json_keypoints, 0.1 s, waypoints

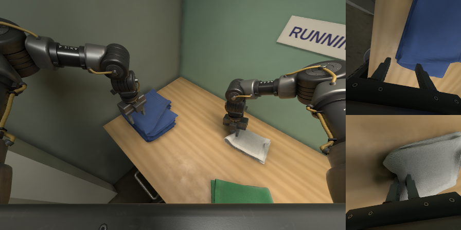R 487 -351 870, -19 -27 -94, -54 -77 33, 16. L 498 171 1011, 0 0 -100, 76 -65 0, 60. Base. Head 0 52. Camera 125 0 1495, 62 0 -78, 0 -100 0
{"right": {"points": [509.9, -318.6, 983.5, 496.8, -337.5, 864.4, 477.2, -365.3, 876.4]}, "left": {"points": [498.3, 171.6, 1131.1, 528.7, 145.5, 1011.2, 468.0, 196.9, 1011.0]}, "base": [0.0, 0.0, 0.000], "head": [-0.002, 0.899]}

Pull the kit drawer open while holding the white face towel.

{"right": {"points": [507.6, -319.3, 980.5, 493.3, -340.9, 862.3, 477.1, -363.7, 872.1]}, "left": {"points": [497.9, 170.8, 1130.0, 528.7, 144.9, 1010.2, 468.2, 196.5, 1009.8]}, "head": [-0.002, 0.895]}
